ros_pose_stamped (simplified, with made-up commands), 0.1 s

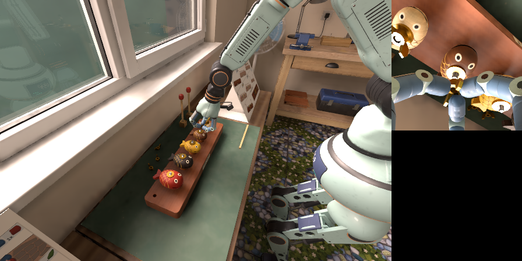R 512 40 129, 27 -1 -96, -12 99 -4, 10, tips 0 -16 133, 10 6 132, -10 6 132. Base. Camera 295 598 592, 31 -71 -63, -92 -39 -1
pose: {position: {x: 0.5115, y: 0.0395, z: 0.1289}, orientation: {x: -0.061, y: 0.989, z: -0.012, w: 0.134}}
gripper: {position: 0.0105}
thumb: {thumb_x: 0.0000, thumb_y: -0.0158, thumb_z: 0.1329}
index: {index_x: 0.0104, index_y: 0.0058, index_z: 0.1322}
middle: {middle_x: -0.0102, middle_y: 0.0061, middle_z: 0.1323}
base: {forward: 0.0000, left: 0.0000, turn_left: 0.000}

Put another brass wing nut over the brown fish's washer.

pose: {position: {x: 0.5149, y: 0.0410, z: 0.1290}, orientation: {x: -0.068, y: 0.988, z: -0.011, w: 0.138}}
gripper: {position: 0.0000}
thumb: {thumb_x: 0.0000, thumb_y: -0.0095, thumb_z: 0.1291}
index: {index_x: 0.0032, index_y: 0.0007, index_z: 0.1269}
middle: {middle_x: -0.0032, middle_y: 0.0011, middle_z: 0.1272}
base: {forward: 0.0000, left: -0.0001, turn_left: 0.000}
